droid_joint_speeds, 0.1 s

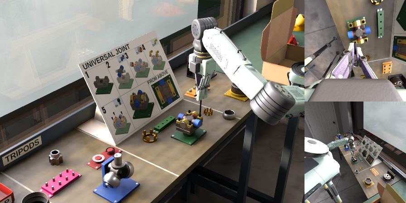R joints -70 108 62 117 -120 -105 -106, 591 40 169, 0 0 -100, 77 -64 0, 4. Torso joints 618. Base. Camera 498 1368 876, 17 -86 -49, -98 -20 0

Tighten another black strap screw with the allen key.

[0.02, -0.02, -0.01, 0.04, 0.05, 0.05, 1.89, 1.00, 0.006, 0.000, 0.000, 0.00]
